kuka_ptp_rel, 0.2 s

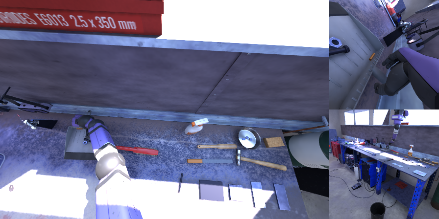R joints -45 42 31 -26 -29 -33, 410 575 939, 28 14 -95, -9 99 12, 54, tips 15 13 122, 21 82 123, 4 82 123, -13 83 119, -28 84 106. Torso joints 455. Base. Head 5 69. Camera 256 4 1712, 36 3 -93, 8 -100 0

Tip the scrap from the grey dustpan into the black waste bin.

PTP_REL {A1 -0.13, A2 1.19, A3 -3.94, A4 0.70, A5 2.50, A6 -1.27}
GRIP(54.7)
